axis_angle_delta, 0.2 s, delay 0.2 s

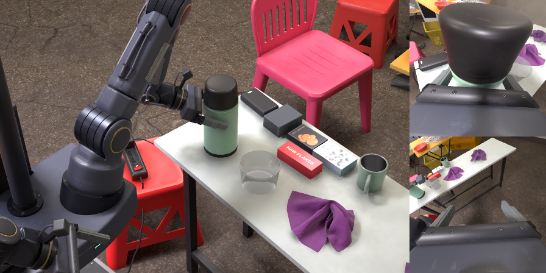R 396 -82 938, 41 69 -59, 80 -58 -13, 110. L 103 593 751, 65 63 -41, 70 -72 0, 104. Camera 1105 -561 1979, -52 56 -65, 74 67 -1

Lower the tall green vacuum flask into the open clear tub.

right position: 0.0 0.0 0.0
left position: -0.1 0.0 0.0; gripper: 8.6
